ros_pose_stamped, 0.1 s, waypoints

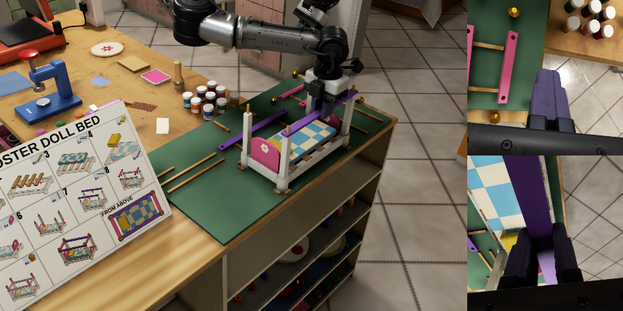R 656 -99 196, 0 0 -100, 99 14 0, 19. L 299 143 201, -9 -60 -79, -97 -12 21, 0. Base. Camera 1293 -849 817, -63 46 -63, 59 81 1
right_pose: {position: {x: 0.6559, y: -0.0990, z: 0.1958}, orientation: {x: 0.656, y: 0.754, z: 0.000, w: 0.000}}
right_gripper: {position: 0.0188}
left_pose: {position: {x: 0.2986, y: 0.1434, z: 0.2011}, orientation: {x: 0.731, y: -0.602, z: 0.165, w: 0.277}}
left_gripper: {position: 0.0000}
base: {forward: 0.0000, left: 0.0000, turn_left: 0.000}

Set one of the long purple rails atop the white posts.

right_pose: {position: {x: 0.6559, y: -0.0990, z: 0.1931}, orientation: {x: 0.655, y: 0.755, z: 0.001, w: -0.001}}
right_gripper: {position: 0.0318}
left_pose: {position: {x: 0.2982, y: 0.1426, z: 0.2010}, orientation: {x: 0.730, y: -0.600, z: 0.167, w: 0.280}}
left_gripper: {position: 0.0001}
base: {forward: 0.0001, left: -0.0001, turn_left: 0.000}
